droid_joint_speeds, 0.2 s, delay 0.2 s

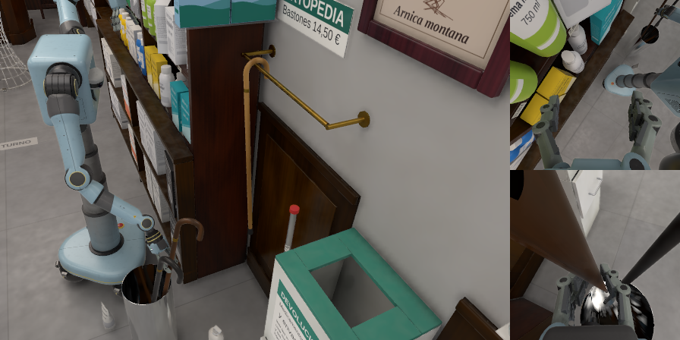R joints -1 27 53 -14 -30 72, 360 -613 695, 39 -52 -76, -81 -59 -1, 18. L joints 43 111 128 -45 90 -6, 260 341 1407, 26 -26 -93, -71 -70 0, 104. Torso joints 571. Camera 361 -1724 2070, 23 76 -61, 97 -24 7

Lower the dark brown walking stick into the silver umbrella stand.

[0.02, 0.00, -0.02, 0.02, 0.01, -0.03, 0.53, -0.02, 0.03, 0.00, 0.01, -0.02, -0.02, 0.00, 0.000]
